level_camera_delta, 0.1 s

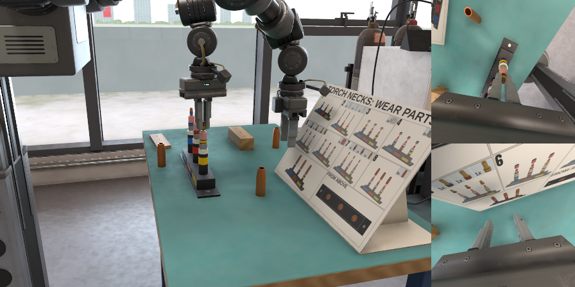R 195 281 901, 0 100 0, 14 0 -99, 45. L -31 239 894, 0 100 0, -91 0 -42, 9. Base. Camera 414, 0 31 95, 100 -1 0

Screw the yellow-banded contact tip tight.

R500500500 L499501501500561500497
